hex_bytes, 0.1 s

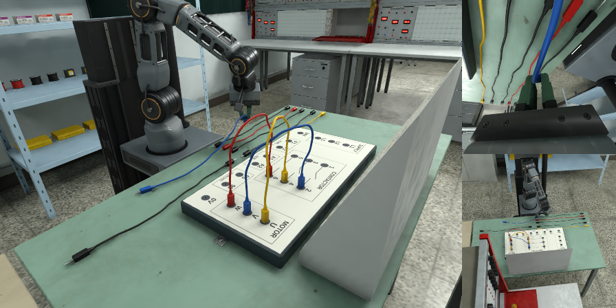R 31 335 931, 1 96 27, -100 0 3, 12. Base. Camera 431, -2 46 89, 100 5 0

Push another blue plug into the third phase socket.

81A7157E57CC8BD755FFF800800800
